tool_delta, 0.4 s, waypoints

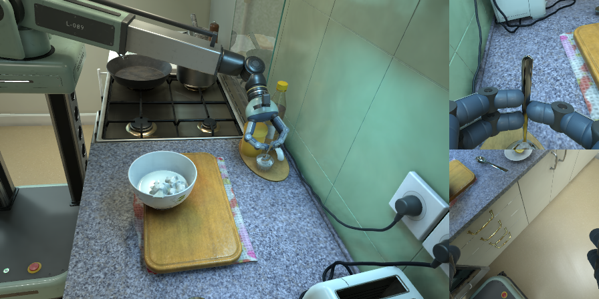R -594 250 341, 57 78 -25, -52 10 -85, 126, tips 0 -75 146, 12 74 147, -12 74 147. L 184 488 659, 24 55 -80, -97 21 -15, 1, tips 0 11 129, 12 -8 130, -12 -7 131. Camera 600, 8 61 79, 99 -12 0

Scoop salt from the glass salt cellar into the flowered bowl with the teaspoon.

R500500500 L489505515491483504499t500499499i500502499m500501499
